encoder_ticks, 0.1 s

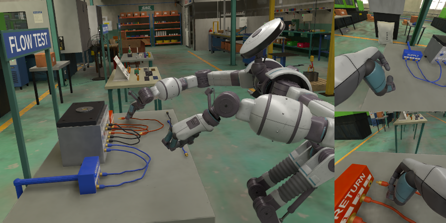R joints 115 51 -89 84 -140 73 -41, 961 -423 24, 56 18 -81, 15 -98 -11, 0, tips 25 46 133, 28 66 136, 9 56 79. L joints 142 110 -92 123 -95 57 -121, 568 546 222, 29 -48 -83, -85 -53 1, 9, tips 24 -37 133, 26 -80 135, 8 -54 93. Torso joints 313. Base. Camera 516 1609 667, 8 -96 -28, -100 -6 -5
3359,2627,1030,3005,461,2883,1577,0,25,46,133,28,66,136,9,56,79,3658,3294,1000,3447,970,2694,669,9,24,-37,133,26,-80,135,8,-54,93,313,0,0,2048

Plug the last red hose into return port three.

3349,2611,1029,2980,452,2871,1581,0,27,62,125,32,50,125,9,56,79,3658,3295,1000,3447,970,2693,669,9,24,-37,133,26,-80,135,8,-54,93,313,0,0,2048
